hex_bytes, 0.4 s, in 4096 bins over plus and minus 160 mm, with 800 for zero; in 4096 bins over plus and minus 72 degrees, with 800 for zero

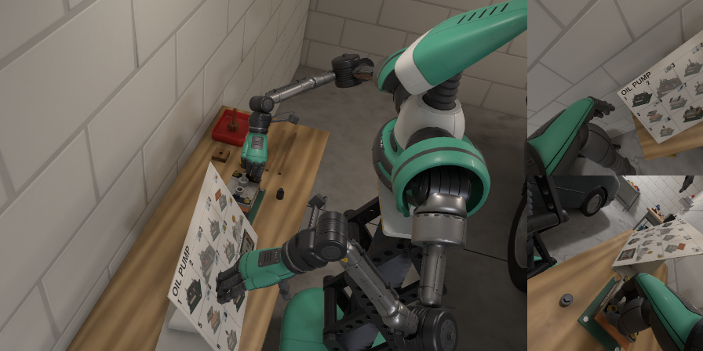R 93 1045 1154, 0 100 0, -7 0 -100, 2, tips 15 35 123, 16 60 124, 7 43 65, -10 41 58, -22 41 53. L 69 789 554, 0 100 0, 100 0 -9, 96, tips 15 12 123, 21 -106 124, 4 -106 125, -13 -107 122, -28 -104 102. Base. Camera 1132, 7 67 74, 99 -11 0

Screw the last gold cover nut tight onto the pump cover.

7F17FA807803801593FB5800800800800800800800800800800800800800800800800800800800800800000800800800800800800800800800800800800800800800800800800
